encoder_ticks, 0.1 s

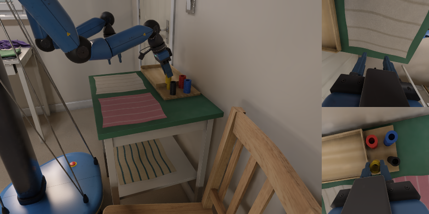R joints -17 22 83 -7 -84 17, 627 -75 896, 38 -1 -93, 0 -100 1, 28. L joints 1 -4 118 0 -109 -93, 415 223 890, 9 0 -100, -100 3 -9, 50. Torso joints 718. Base. Camera 259 -992 1251, 30 82 -48, 94 -33 1
1853,2294,2994,1970,1096,2239,28,2065,1999,3393,2052,811,992,50,718,0,0,2048

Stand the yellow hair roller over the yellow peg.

1854,2289,2955,1970,1140,2244,0,2065,1999,3393,2052,811,992,50,718,0,0,2048
